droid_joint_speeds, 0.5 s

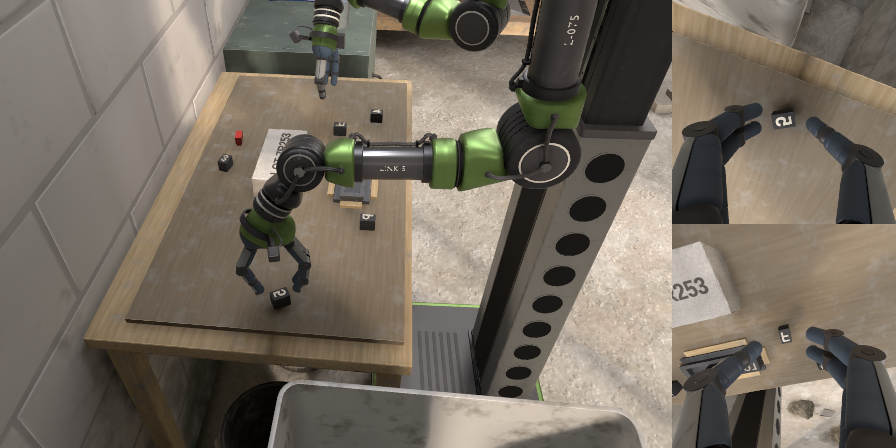R joints 26 -8 108 40 -107 85, 389 -293 145, 0 0 -100, -18 -98 0, 48, tips 0 -33 145, 12 32 147, -12 32 147. L joints 0 -12 100 -19 -55 -166, 432 277 79, -9 17 -98, 98 21 -6, 49, tips 0 34 146, 12 -32 146, -12 -33 147. Torso joints 832. Base. Camera 291 886 804, 5 -72 -69, -100 -6 0

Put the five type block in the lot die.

[0.00, 0.00, 0.00, 0.00, 0.00, 0.00, 0.62, 0.000, 0.000, 0.000, 0.000, 0.000, 0.000, 0.000, 0.000, 0.000, -0.01, 0.01, -0.08, -0.01, 0.06, 0.02, 0.63, 0.000, -0.005, 0.000, 0.000, 0.003, 0.000, 0.000, 0.004, 0.000, 0.000, 0.000, 0.000, 0.000]
